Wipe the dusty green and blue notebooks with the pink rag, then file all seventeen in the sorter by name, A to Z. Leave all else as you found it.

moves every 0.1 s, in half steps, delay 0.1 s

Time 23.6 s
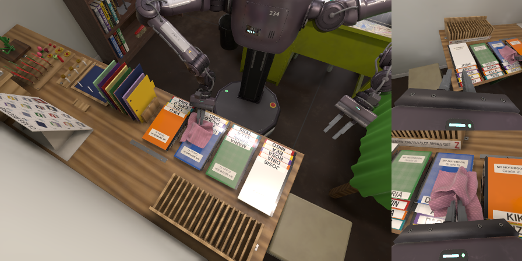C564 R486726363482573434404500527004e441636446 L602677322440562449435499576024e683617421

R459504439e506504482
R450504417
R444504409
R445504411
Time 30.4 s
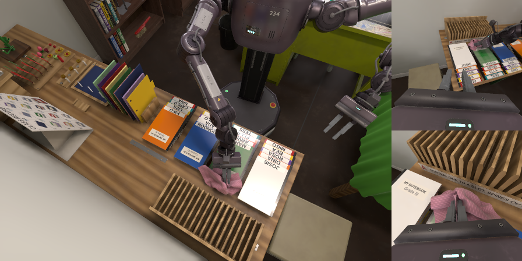C564 R515726292500573432400500500004e483647404 L602677322440562449435499576024e683616421

R533500490
R523500514
R524500542e482486503
R534502570e469480509 Le502506495
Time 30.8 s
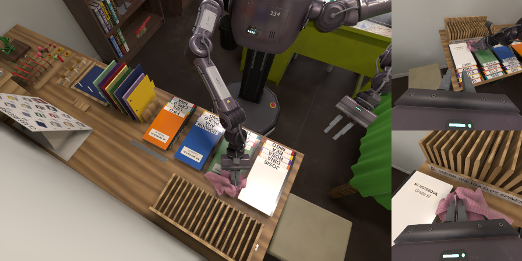C564 R523726292500573431400499500004e490648402 L602678322440562449435499576024e683616421

R545504591
R550504598
R550504598
R550504598
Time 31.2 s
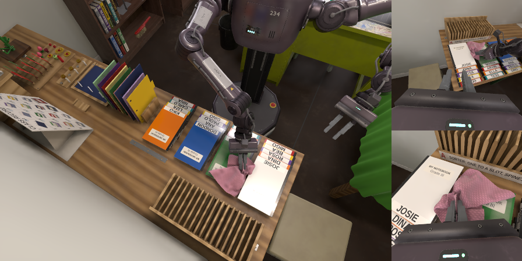C564 R533726310500572431400499500004e482644404 L602677322440562449435499576024e684617421

R549504594
R540504579e501500497
R525504559e503498497
R499504539
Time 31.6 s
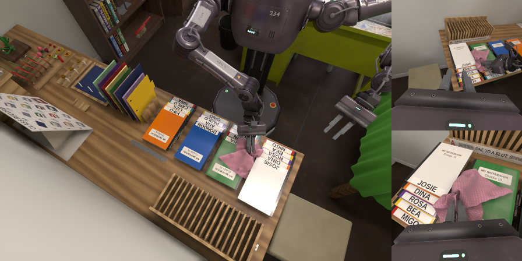C564 R543726329500572431400499500004e480643405 L602678322440562449435499576024e684617421

R473504529
R446504532
R427504542
R417504546
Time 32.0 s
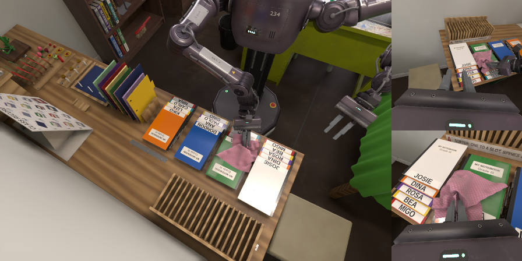C564 R534726336500573431400500500004e470641411 L602677322440562449435499576024e684617421

R419504545
R437504536
R457504522
R467504494e488494512
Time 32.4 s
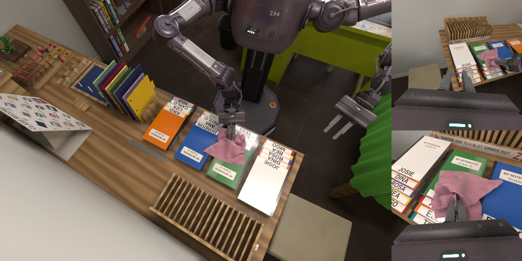C564 R521726342500573431400500500004e460639418 L602677322440562449435499576024e684617421

R468504466e500494500
R458504437e506500493
R450504417e511506489
R446502410e516508482
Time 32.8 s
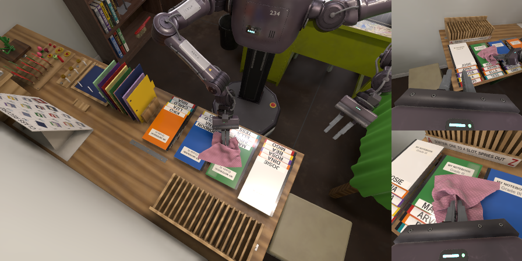C564 R513726330500573432400500500004e460638419 L602678322440562449435499576024e684617421

R446502408e522510480
R444502409e528514473
R448502413
R458502431
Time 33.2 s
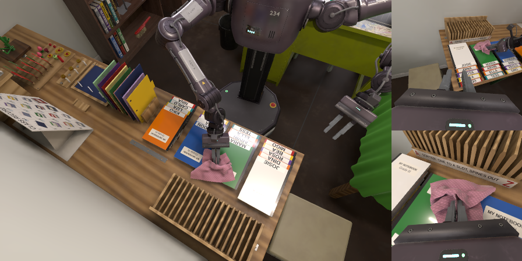C564 R501726310500573432400500500004e465640414 L602677322440562449435499576024e684617421

R470502450
R494500470
R516498482
R540498481
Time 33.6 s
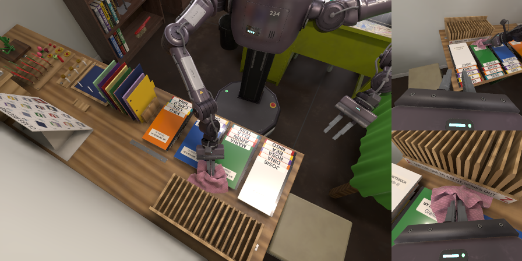C564 R499726302500573432400500500004e469642411 L602678322440562449435499576024e684617421

R551500476
R545502479
R529498486
R513482495
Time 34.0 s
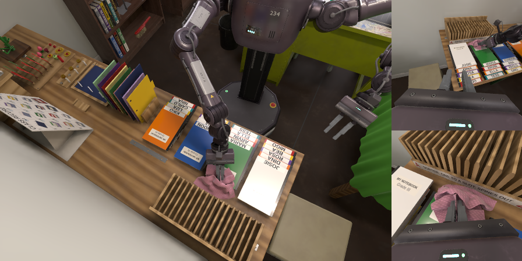C564 R509726296500573432400499500004e478645406 L603678322440562449435499576024e684617421

R501464502
R486448504499502498500
R471444508500506500500
R444456511500510500500
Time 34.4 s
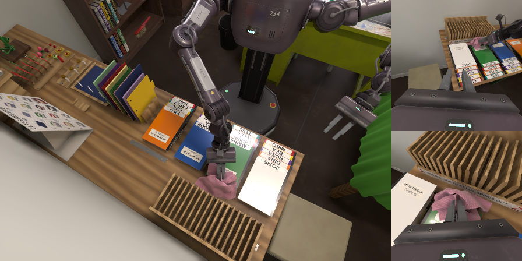C564 R507718296499573432400500501004e477641407 L602678322440562449435499576024e684617421

R418478516500514500500
R401492518500516500500e463490526
R396496520500518500500e466494523
R396496520500518500500e467498525
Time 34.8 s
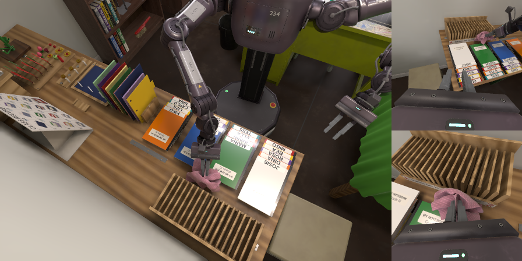C564 R486714300490573433401500514004e467637413 L602678322440562449435499576024e684617421

R394498521500518500500e470500521
R394498521500518500500
R394500521500520500500
R394500521500520500500
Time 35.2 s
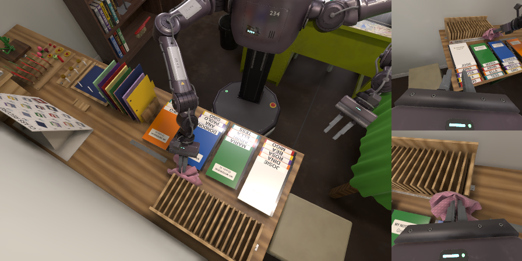C564 R466713304482573434403500526004e461636418 L602677322440562449435499576024e684617421

R394498521498518501500
R394498521498518501500
R395498523500520500500
R396498522500520500500
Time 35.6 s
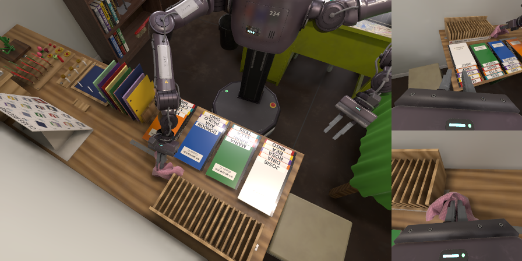C564 R440714309472573438409500541004e455638423 L602677322440562449435499576024e684617421

R402498520500518500500
R440498512
R481498506500504500500
hold
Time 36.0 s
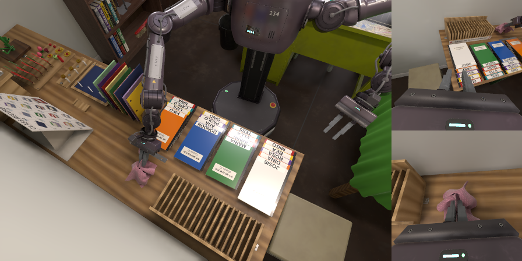C564 R426714311467573440412500548004e454639425 L602677322440562449435499576024e684617421

hold
hold
hold
hold
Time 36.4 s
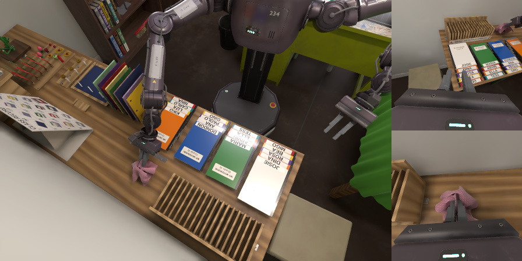C564 R426714311467573441413500549004e454639424 L602677322440562449435499576024e684617421

R455498511498508501500
R415498519498516501500
R417500520500514500500
R443498514500510500500
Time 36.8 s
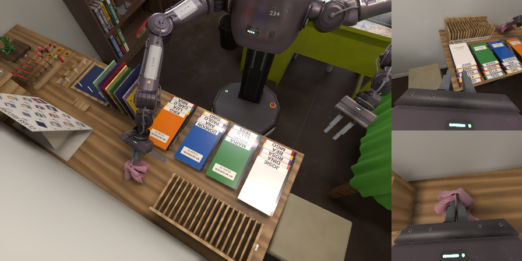C564 R413714314462573443417500556004e454641424 L602677322440562449435499576024e684617421

R472498510
hold
hold
hold
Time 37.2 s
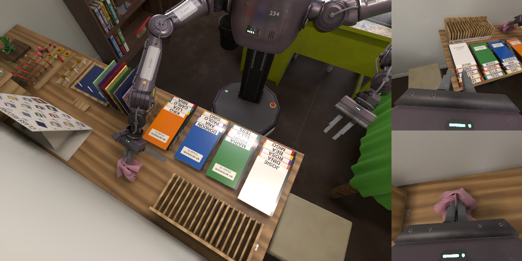C564 R409714315461573444418500557004e454642424 L602677322440562449435499576024e684617421

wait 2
R501498502
hold
R499502503
R500512504
R500524504
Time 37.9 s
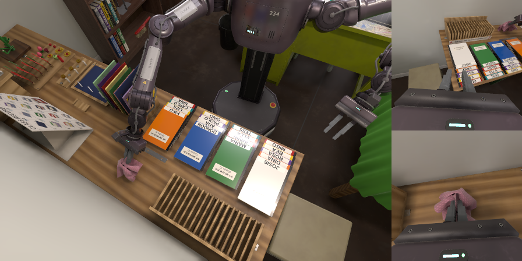C564 R409714314461573444418500557004e455643424 L602677322440562449435499576024e684617421

R499538503
R501548502
R502552504
R502548504500500500540
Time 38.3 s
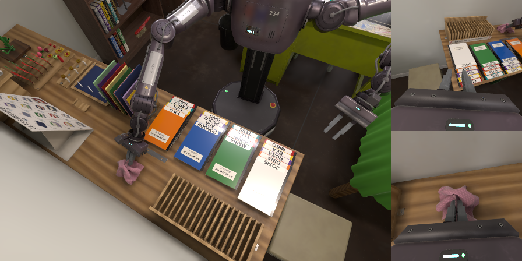C564 R409724314461573444418500557004e457649422 L602677322440562449435499576024e684617421

R500538504500500500540
R501524502500502500540
R500510504500502500540
R500500504500500500540
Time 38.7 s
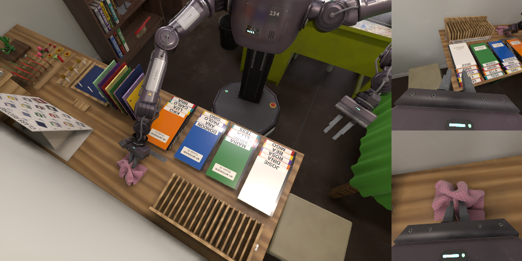C564 R409731314461573445418500558025e459653420 L602677322440562449435499576024e684617421

R500496504498500501535
hold
hold
hold
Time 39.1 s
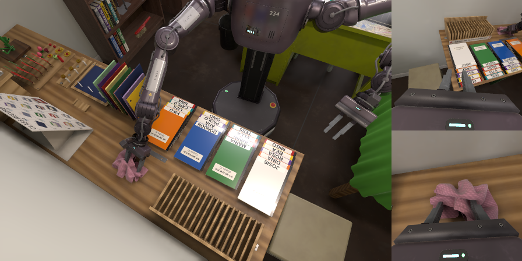C564 R409731314460573444418500558067e459653421 L602677322440562449435499576024e684617421

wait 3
R502498504
hold
hold
R500478504
R502458504e494472502
R514442507498500496500e486454513
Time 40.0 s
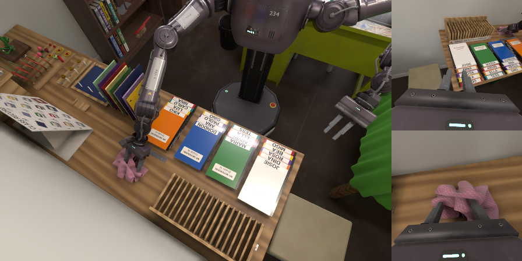C564 R409727314460573444418500558067e457649422 L602678322440562449435499576024e684617421

R533436512497500493500e473456524 L497498503
R560444518492500486500e465462541 L478502509500502500500
R586460524488498481500 L454510515502504499500
R599470528486498478500 L426518521504504500500
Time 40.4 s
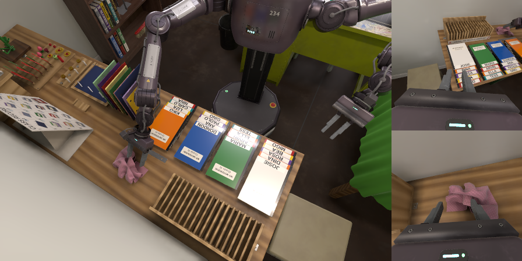C564 R419716317466573440418509557067e451641428 L599678323439562450436499577024e684617420

R601474529485500476500 L404522526507504501500
R598478536485500476500 L394524528509506501500
R592482543483498475460 L394524528507506501500
R582486550482498473460 L401522527507504501500
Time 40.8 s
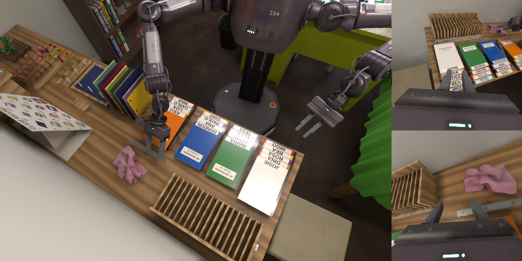C564 R444710325481569431422532554067e442639444 L575684328437564457439493579024e682636399

R574492557482498473460e475510565 L403520528506506499500e440654400
R568498567482498473500 L400520530506506499500
R561502576481498471460 L393522530507506501500
R551508585480498469471 L391524531507506501500e403570426
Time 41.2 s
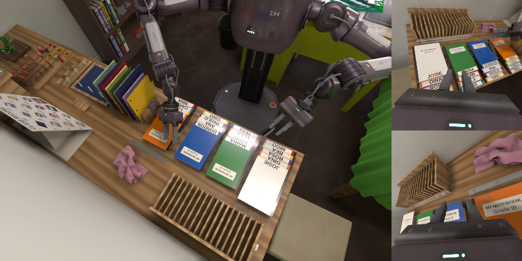C564 R459709339495562421431555547034e437643462 L553689334435566463443488581024e666664379

R547510591480498467500 L395522529506506499500e405548436
R545512596480498467500 L397522529506506499500
R543512597480498467500 L397522529507506501500
R543514597480498467500 L397522529507506501500
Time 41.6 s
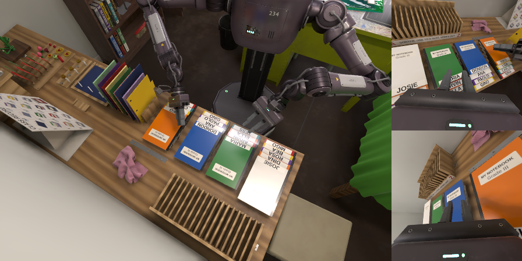C564 R468711357508550414444574538019e436647480 L532694339433568469446485583024e650672370

R543512597478498468500 L399522528507506501500
R541512596479500470500 L399524528507506501500
R538512595479500470500 L399524528507506501500
R528514592479498472500 L398522526508506503500
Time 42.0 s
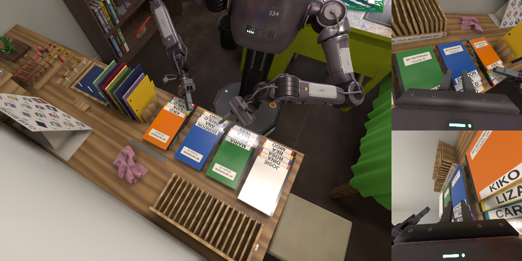C564 R478714381519530407467591523019e441648501 L506700346432569477451479584024e623678363

R515518587482498473500 L400522525508506503500
R500522581484498477500 L400522525507506501500
R485526576484498478500 L400522525507506501500
R470528572488498481500 L400522525508504503500
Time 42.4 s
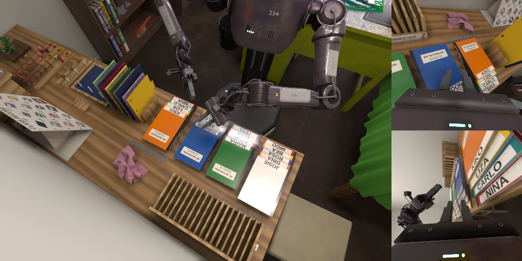C564 R478718398524514404484598511019e442647505 L483706352430570485455474585024e603679364

R459530567489498485500 L400520525506504504500
R453532563489500485500 L400522525506506504500
R452530560489500485500e494532470 L400522525508506503500
R460524550493500488500e498534479 L402520524508506503500
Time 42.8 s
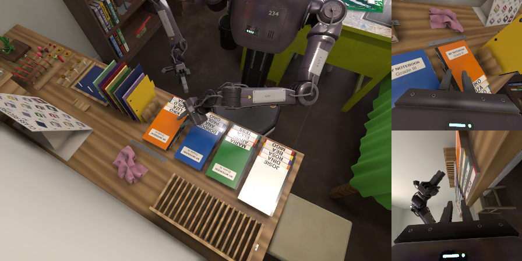C564 R467725413525504403496600503019e441651501 L460711358429570492459469586024e583677369

R472518536494500492500e499528487 L404520524508504503500
R484508520 L421516518505504502500
L445510513503502503500
L474502505503500503500
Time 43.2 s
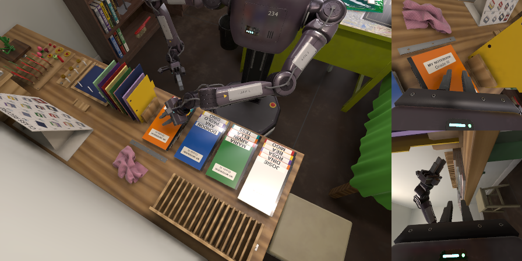C564 R463728418526500403500600500019e441654500 L441715363429570497462465586024e566670377

R504498498500500500500 L495500498
hold
R503498501
hold
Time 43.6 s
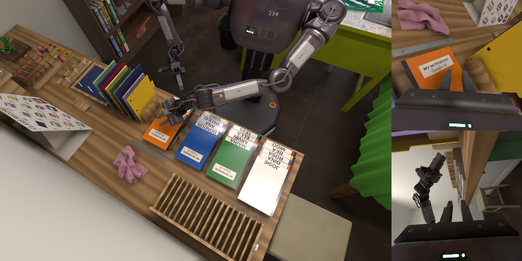C564 R463728418526500403500600500019e441655500 L440716363428569498462464585024e565670378

hold
L505496502
R504498498 L507496501
hold
hold
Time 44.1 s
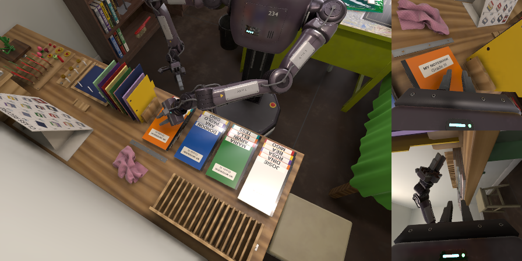C564 R463728417525500403500600500019e441655500 L441715363428569498462464585024e566670378

hold
R504498494 L506528504
R508500483 L509556505
R512502473 L507548501
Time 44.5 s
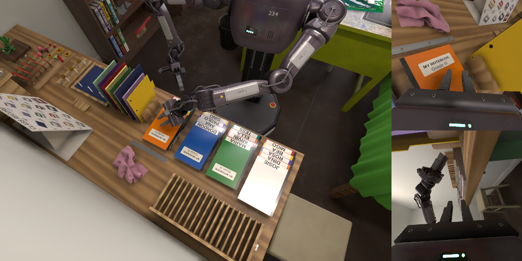C564 R464728416526500403500600500019e441655499 L441722363428570498462464585024e566673379

R515502468 L506524504
R512500471 L511508515
R508498479 L519506529
R506498489 L528506545
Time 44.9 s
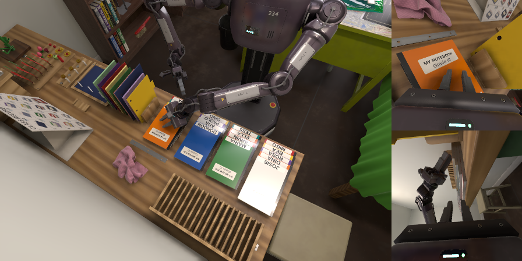C564 R466728409526500403500600500019e440657497 L443724366428569497462464585024e569676378

L537506560e534540499
L542506569
L542506569
L542506569
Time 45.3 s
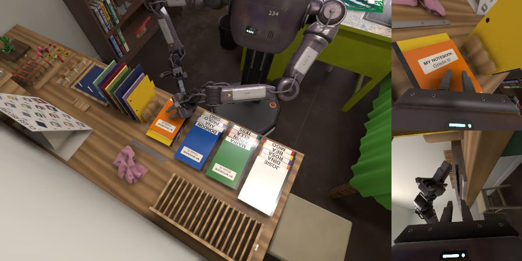C564 R466728409526500403500600500019e440657497 L450724377427569497462464585024e576683377

R501500502500500500481 L539506566
R503500497 L531506552501502497500
R504498494 L522506536
L513506521
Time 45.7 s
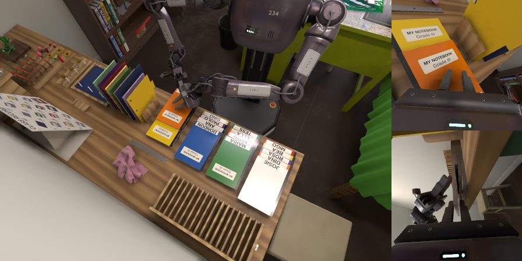C564 R466729408526500403500600500007e440657497 L457724389428569497463464586024e582688377

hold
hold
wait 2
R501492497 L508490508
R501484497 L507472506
